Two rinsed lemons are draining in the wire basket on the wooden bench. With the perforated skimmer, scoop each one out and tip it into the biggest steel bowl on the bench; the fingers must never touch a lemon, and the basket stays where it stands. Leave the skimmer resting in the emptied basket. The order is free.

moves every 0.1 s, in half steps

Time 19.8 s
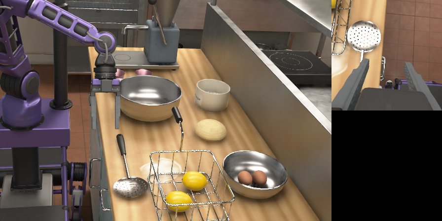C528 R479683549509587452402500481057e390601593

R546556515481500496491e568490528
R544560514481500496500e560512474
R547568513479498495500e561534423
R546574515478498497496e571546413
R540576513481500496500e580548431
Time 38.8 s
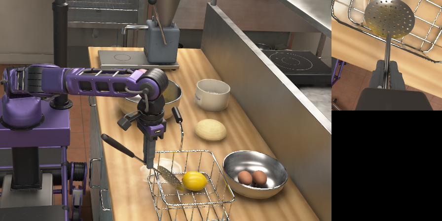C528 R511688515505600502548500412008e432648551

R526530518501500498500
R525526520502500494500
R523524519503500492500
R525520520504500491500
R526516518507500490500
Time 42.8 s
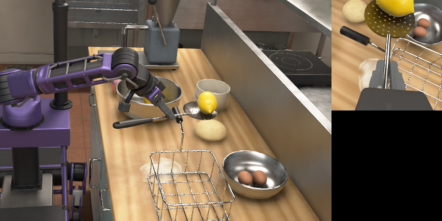C528 R525665551556575535554499416008e410650542

R485500616501492498500e471488499
R482510617503492500500e478492499
R481518611503488500500e483496500
R480526606501484498500e491500499
R477534592500478500500e500516493
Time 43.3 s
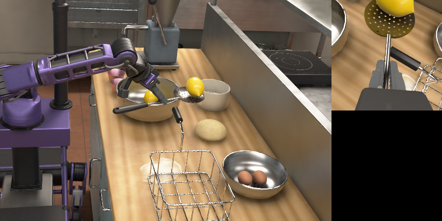C528 R519670580552575541563499422008e403648542

R473540577500470500500e512532486
R477544554503460500500
R479546541503454500500
R481544545500454500500
R481540562498458499500
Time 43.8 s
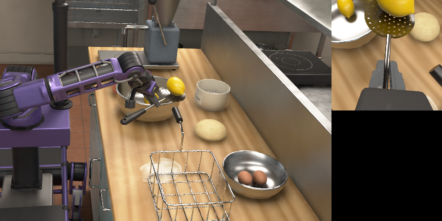C528 R513682595532576557587499451008e410659539

R483534581497466500500e542522503
R484532589496472502500e544512507
R486528590495480504500e542496513
R488526580492484504500e537482516
R493522556482490505500e537466524
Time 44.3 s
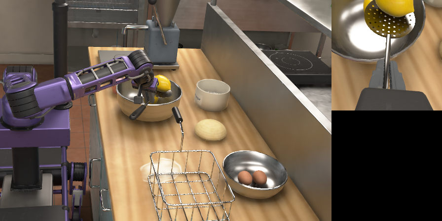C528 R509690617517581556596500471008e421659541

R497516532473496508500e536448532
R499508519469498510500e537438541
R502502514468500511500e540436548
R505500511469500510500e539442549
R505498511470500508500e536448550
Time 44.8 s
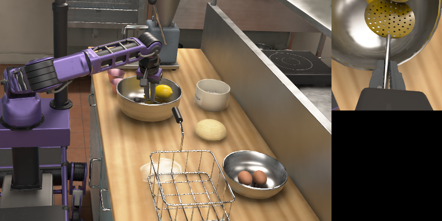C528 R510692622509595530596500472008e431644553

R503490510470500508500e534450553
R503480507470500508500e533450557
R502472504470500508500e531452561
R500468500470500508500e528456558
R498472499475500507500
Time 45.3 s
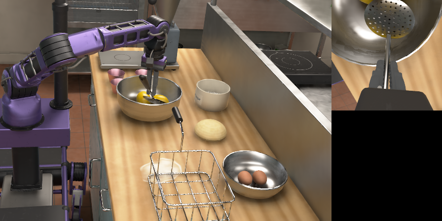C528 R510686623501600502596500472008e439631567

R500480497482500505500
R500490497490500503500
hold
hold
R496484492500502500500
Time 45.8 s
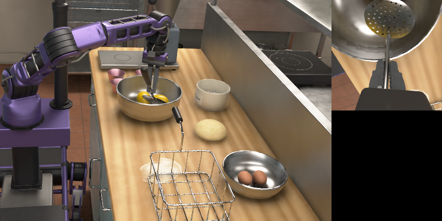C528 R510684623499600496596500472008e441628572

R493466483500504500500
R486446468504510498500
R478434455510518497500e453486479
R470426435513532495500e434488469
R469430419517542493500
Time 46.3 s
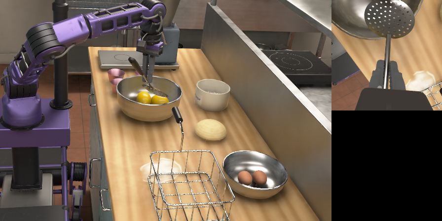C528 R505668611503600504589499455008e430624568

R474440411517548490500
R485454409515552489500
R499466411512550489500e442502479
R507474410511548488500e455506481
R515480413508548489500e463502486
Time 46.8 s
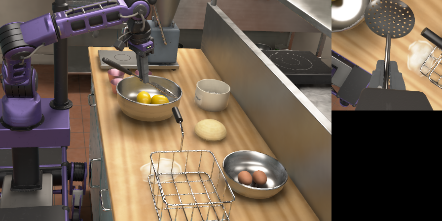C528 R503657586518598513559500419008e411624561

R518486415505548489500
R524494417505546489500
R526498418505546489500
R526504421502548490500e490500500
R528510425500548490500e494500501
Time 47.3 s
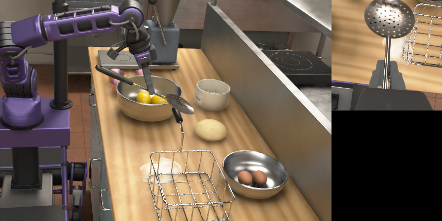C528 R510657564532595506519500402008e406623560

R530520423499548492500e500498503
R530526426500550493500e507496505
R532534427499550494500e514498505
R535538429497550493500e524500504
R541542428496552495500e535504505
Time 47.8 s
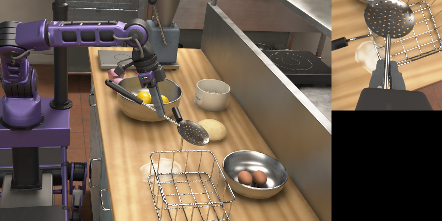C528 R519665544537592489473500404008e409623560

R543544428498552496500e548510504
R549554430498552496500e560518501
R550568432497546498500e566528497
R543588449497532498500e552536488
R532600469498516499500e533538481
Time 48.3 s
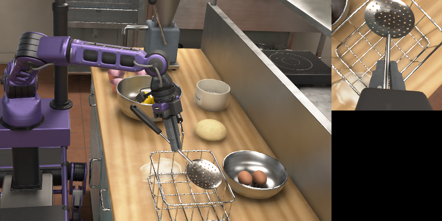C528 R531683528532591474438500422008e424629560

R520596482e521534481
R515582489e515530481
R510564492e510526485
R509552494e511522488
R508540496e510518492
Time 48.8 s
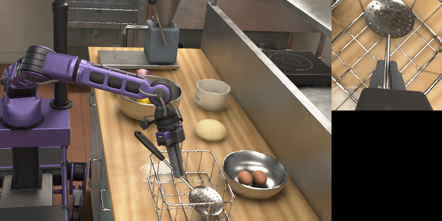C528 R535702525532591474437500422008e428637555

R505530496e506514495
R504522498
R502516497
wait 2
R500500500500500500500
hold
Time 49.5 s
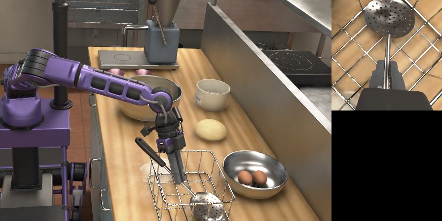C528 R536706524533591474438500422008e429639555

hold
hold
R500500500500500500522
hold
hold
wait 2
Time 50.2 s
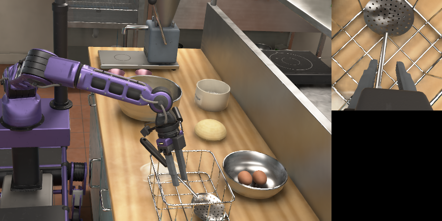C528 R536706524532591474438500422030e429639555

R497490500
R494476501
R491452506
R489432509502500501540
R488418511502500501540
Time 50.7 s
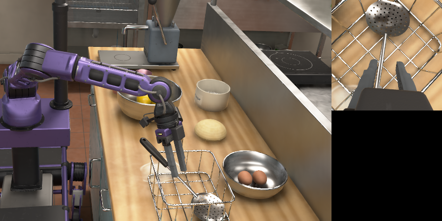C528 R534697525532591474438500422033e427635557

R486412512499500502540e490472518
R486414512500500500533
R488422511500500500500
R491438506
R494458508
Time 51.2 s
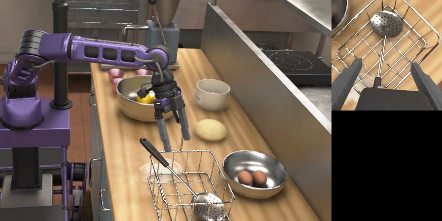C528 R531676528532591474438500422080e425628562

R498478503
hold
hold
hold
R500500500
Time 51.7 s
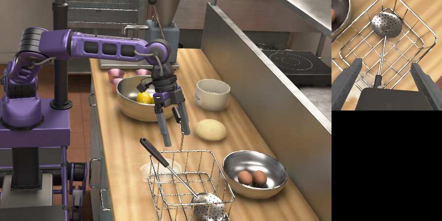C528 R531673529532591474438499422080e425627563

hold
hold
hold
hold
hold
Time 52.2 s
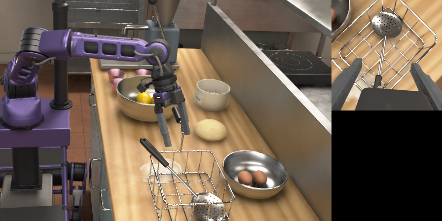C528 R531673529532591474438499422080e425627563

done
